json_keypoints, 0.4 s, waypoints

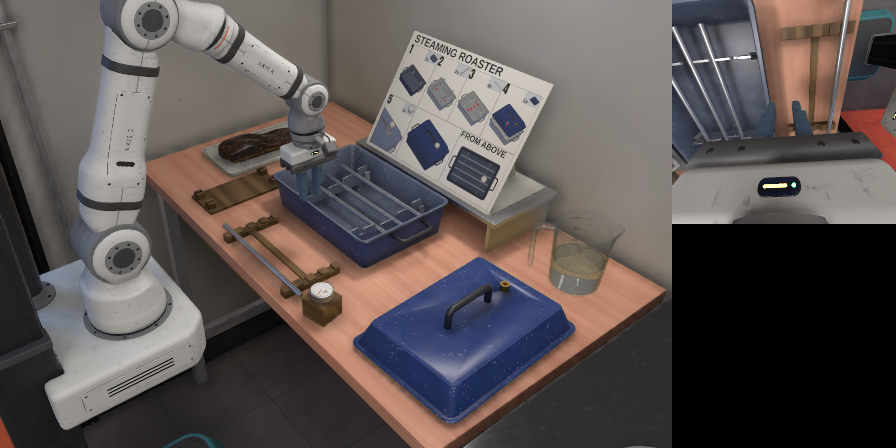R 486 -3 1011, 0 0 -100, -100 0 0, 23. Base. Camera -194 -1014 1781, 49 66 -57, 80 -60 -2
{"arm": {"points": [486.3, -3.3, 1131.3, 507.7, -2.9, 1011.3, 464.6, -2.8, 1011.3]}, "base": [0.0, 0.0, 0.000]}

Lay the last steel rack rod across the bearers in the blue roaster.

{"arm": {"points": [363.7, -34.6, 1134.8, 390.6, -34.1, 1014.7, 336.5, -34.1, 1014.8]}}
